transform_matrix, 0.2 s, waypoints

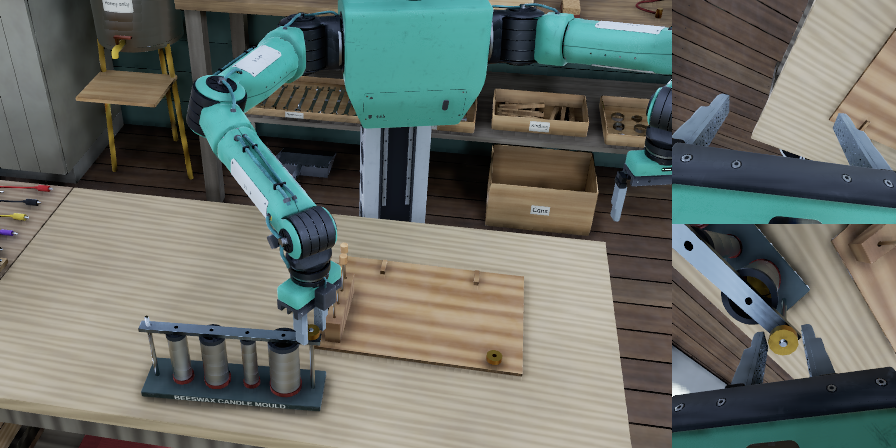R 766 -274 939, 0 0 -100, -71 70 -1, 36. L 622 356 1048, 0 0 -100, 0 -100 0, 110. Camera 1808 -307 1923, -81 6 -59, 8 100 -1
right matrix: -0.701 -0.713 0.004 0.766 -0.713 0.701 -0.003 -0.274 -0.001 -0.005 -1.000 0.939; gripper: 0.036
left matrix: 1.000 0.000 -0.003 0.622 0.000 -1.000 -0.001 0.356 -0.003 0.001 -1.000 1.048; gripper: 0.110

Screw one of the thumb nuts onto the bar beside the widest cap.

right matrix: -0.701 -0.713 0.003 0.766 -0.713 0.701 -0.003 -0.273 0.000 -0.004 -1.000 0.937; gripper: 0.044
